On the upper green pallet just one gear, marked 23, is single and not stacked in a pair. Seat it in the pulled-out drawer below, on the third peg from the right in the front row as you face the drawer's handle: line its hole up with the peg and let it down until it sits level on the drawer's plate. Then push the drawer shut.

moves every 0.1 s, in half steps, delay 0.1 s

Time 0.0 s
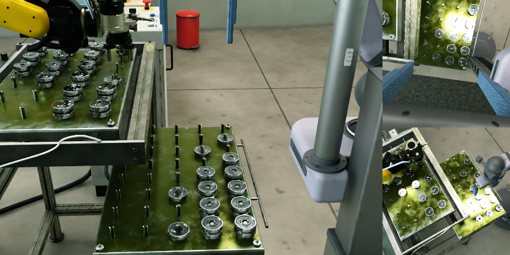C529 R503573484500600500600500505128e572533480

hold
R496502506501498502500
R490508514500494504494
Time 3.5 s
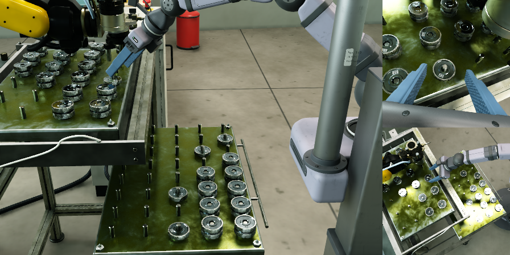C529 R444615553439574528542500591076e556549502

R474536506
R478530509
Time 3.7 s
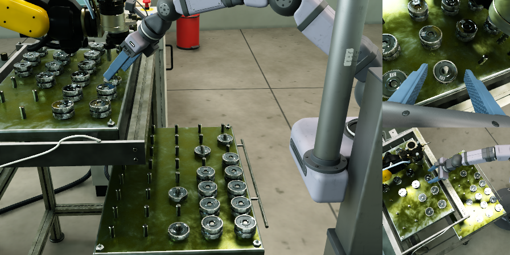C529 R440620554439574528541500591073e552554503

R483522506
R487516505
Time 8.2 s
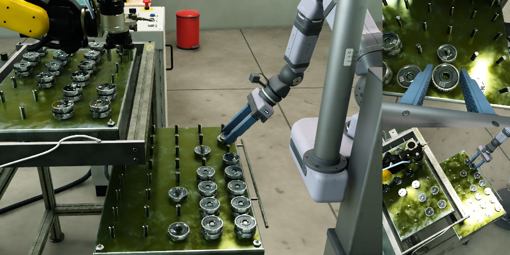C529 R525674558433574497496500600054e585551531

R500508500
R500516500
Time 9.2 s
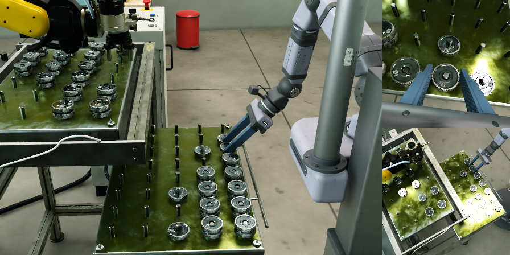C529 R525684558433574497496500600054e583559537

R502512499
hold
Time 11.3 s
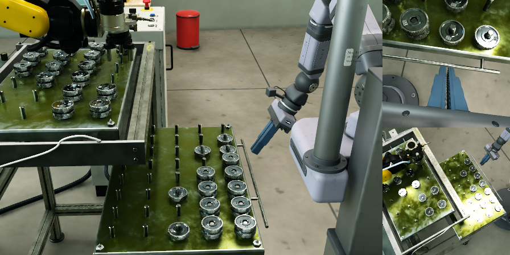C529 R550692559449586497495500600004e591558539

R496546500
R498524501
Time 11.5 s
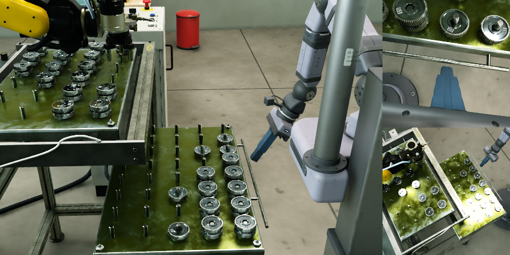C529 R549697559450586497495501600000e590561541

hold
hold
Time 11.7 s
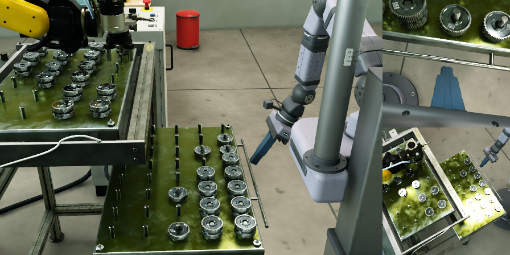C529 R549699559450586497495500600000e590564542

hold
R500500500
R494500500
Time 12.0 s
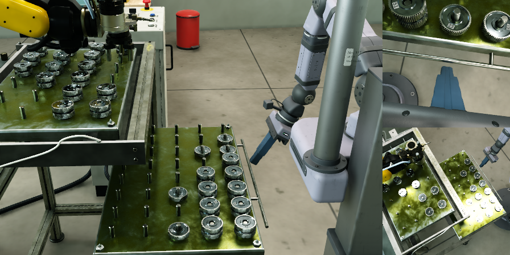C529 R549699559450586497495500600000e590564542

R487500499
R477500500
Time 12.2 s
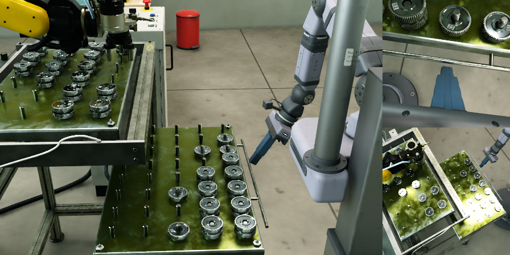C529 R548699559450586497495500600000e589564542

R468500499
R452500497
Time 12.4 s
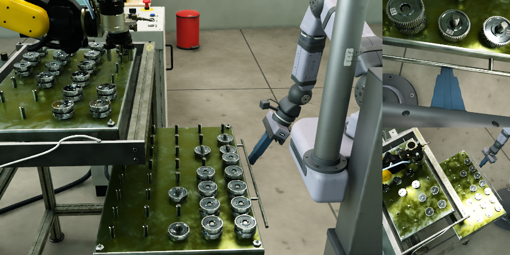C529 R546699559451587497495500600000e587564541

R423498495501500502500
R393498496
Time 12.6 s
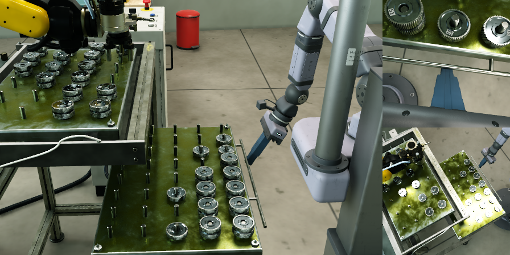C529 R541699559452588498496500600000e583564540

R380498494
R378498495
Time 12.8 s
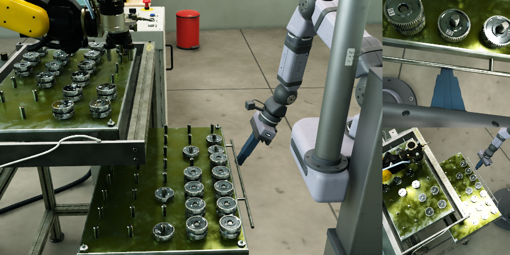C529 R533699558452588498496500600000e579564539

R383496496
R385496497
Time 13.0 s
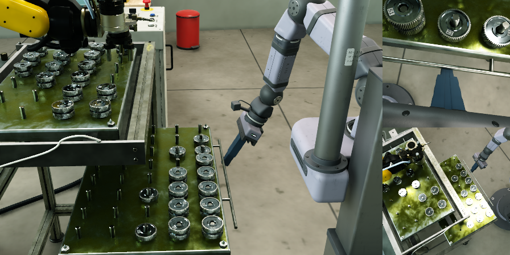C529 R523700558452588498495500600000e573566536

R383496497
R382496498
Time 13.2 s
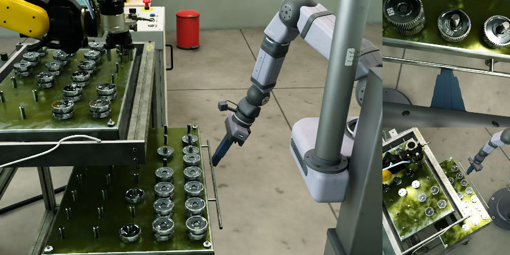C529 R510700557452588497495500600000e564569533

R379494497
R380494499
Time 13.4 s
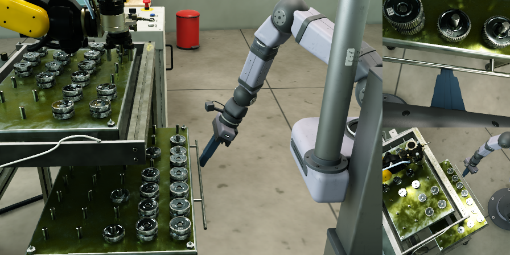C529 R502700556452587497495500600000e562570531

R380494499
R382492500
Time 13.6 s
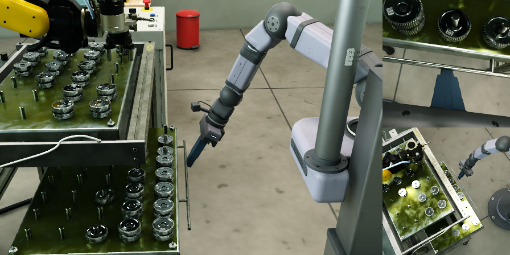C529 R492700556452587497495501600000e557573529

R387492500
R397492501
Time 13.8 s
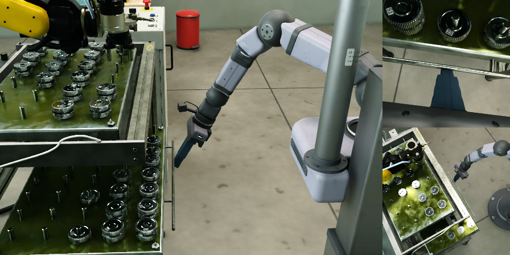C529 R481700555452588497495501600000e553578527

R415492501
R432492502
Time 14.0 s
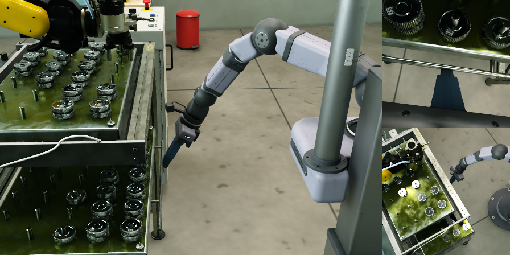C529 R473700555452588496495501600000e549582525

R450492504
R461492504
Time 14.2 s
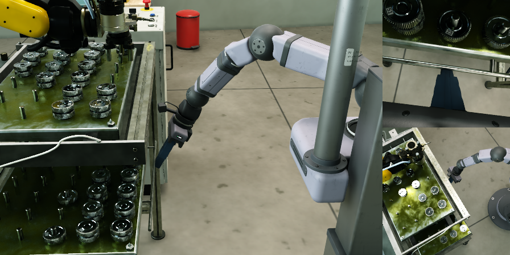C529 R468700554452587496495501600000e547586523

R465492505
R470492505
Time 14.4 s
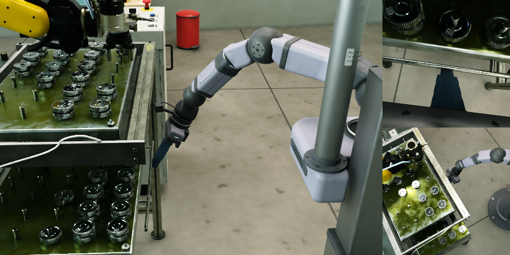C529 R465700554452588496495501600000e546588523

hold
hold
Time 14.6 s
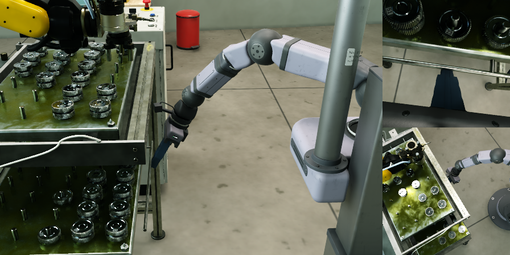C529 R465700554452588496494501600000e546589523

R485490506
R500490506504502505510
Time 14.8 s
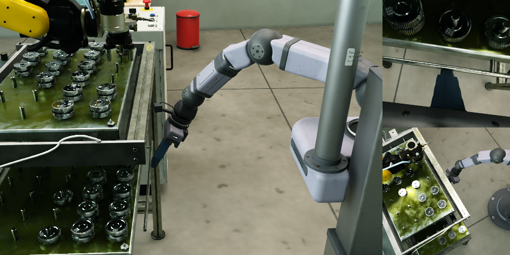C529 R465700554452588496494501600000e546589523

R526488507503502503509
R557484504501500502540
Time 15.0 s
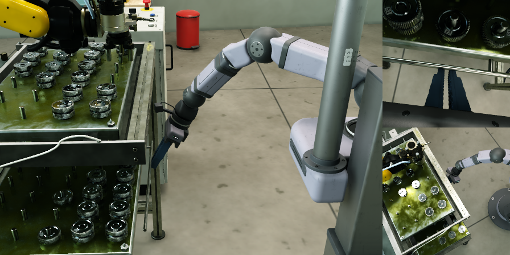C529 R466699555451587498495500600010e546587523

R581480504498500501540
R583470505498500501540
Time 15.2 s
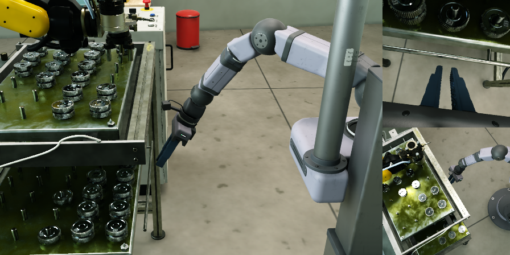C529 R475697555450587498495500600047e550579525

R576460503500500500540
R567460502500500500540
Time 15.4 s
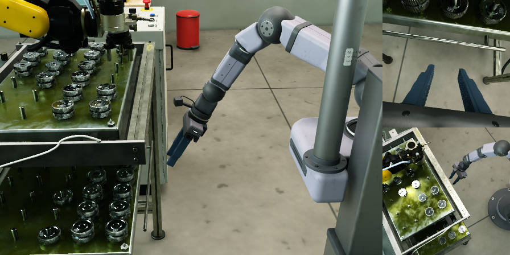C529 R484693556450586498496500600078e555571526

R548470501499498498540
R530484499499498498540
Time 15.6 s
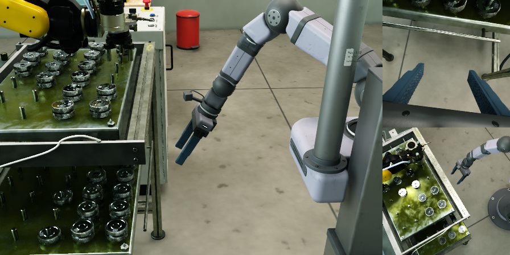C529 R488690556449586498496500600102e557568526

R513494499
hold
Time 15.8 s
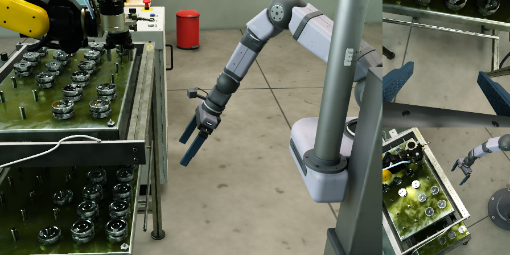C529 R491688556450587498495500600128e559566526

R500498500
hold
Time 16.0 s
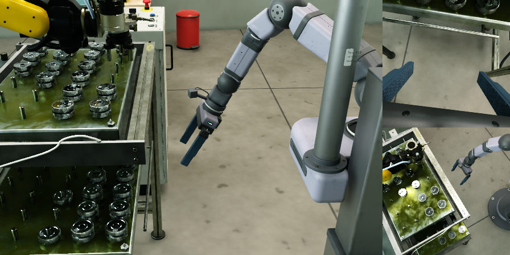C529 R491688556450587498495500600128e559565526

hold
hold
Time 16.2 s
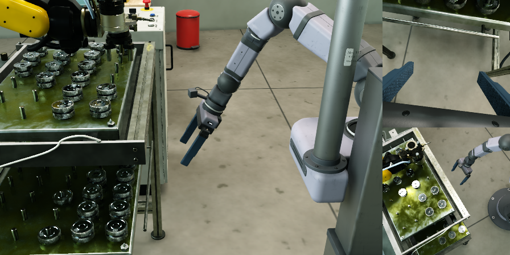C529 R491688556450587498495500600128e559565526

hold
hold
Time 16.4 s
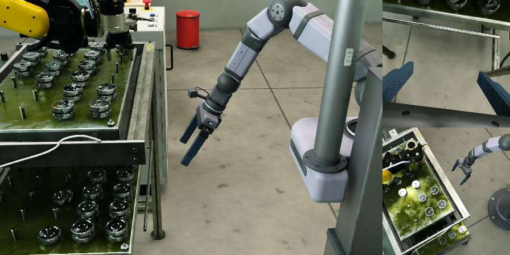C529 R491688556450587497495500600128e559565526

hold
hold
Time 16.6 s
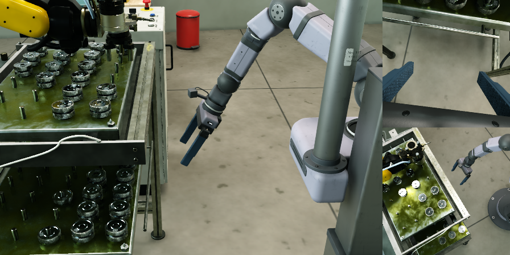C529 R491688556450587498495500600128e559565526

hold
hold
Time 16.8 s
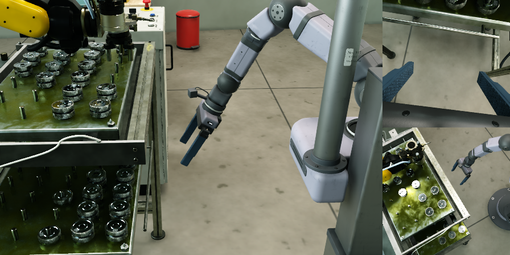C529 R491688556450587498495500600128e559565526

done
